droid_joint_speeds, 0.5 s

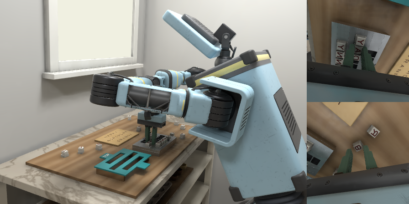R joints 121 28 -94 101 91 -87 -165, 496 -99 60, 1 0 -100, 84 -54 1, 27. L joints 126 30 -101 125 92 -80 9, 375 85 53, 0 -1 -100, 100 8 0, 17. Torso joints 385. Base. Camera -176 1075 471, 47 -85 -21, -87 -49 5

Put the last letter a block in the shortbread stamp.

[0.00, 0.00, 0.00, 0.00, 0.00, 0.00, 0.00, 0.75, 0.00, 0.00, 0.00, 0.01, -0.01, 0.00, 0.01, 0.74, 0.000, 0.000, 0.000, 0.000]
